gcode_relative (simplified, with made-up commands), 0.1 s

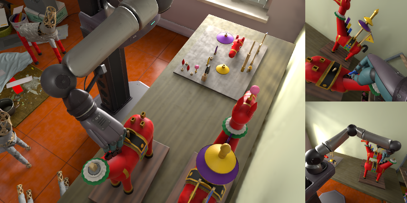R 459 -448 1042, 2 0 -100, 99 12 2, 0, tips 16 38 124, 16 53 126, 6 45 64, -10 42 57, -22 41 51. Base. Camera 734 -622 1672, -37 45 -81, 77 63 0

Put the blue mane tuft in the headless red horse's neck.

G91 G1 X-0.1 Y0.0 Z-2.5 A-0.1 B0.1 C0.1 S0.0
